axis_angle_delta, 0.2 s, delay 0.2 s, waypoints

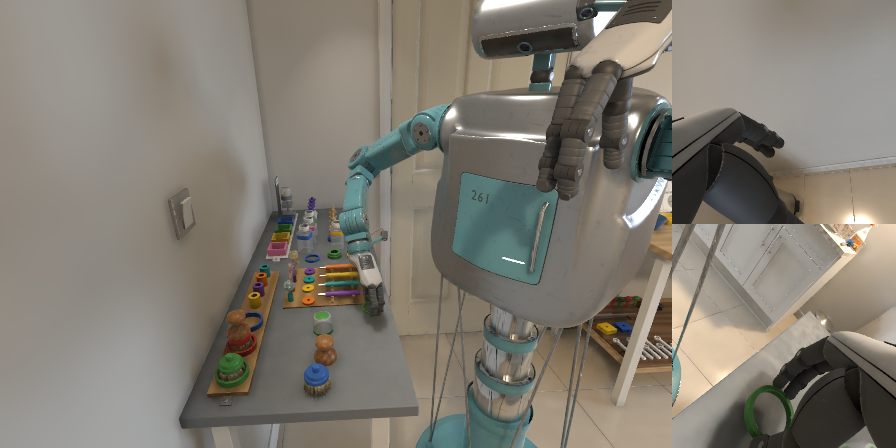R 260 -233 35, 0 0 -100, 40 91 0, 48, tips 15 13 125, 24 76 125, 7 76 125. L 396 231 492, 0 0 -100, -100 0 0, 96, tips 15 12 123, 21 -106 124, 4 -106 125. Base. Camera 751 355 570, -52 -77 -37, -82 57 -5

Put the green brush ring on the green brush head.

right position: 5.9 -0.2 4.8; rotation: 0.01 0.01 -1.00 7.0; gripper: 3.4; thumb: 0.0 0.5 0.0; index: -0.1 -0.3 -0.1; middle: 0.0 -0.3 -0.1
left position: 0.0 0.0 0.0
base: 0.0 0.1 0.1
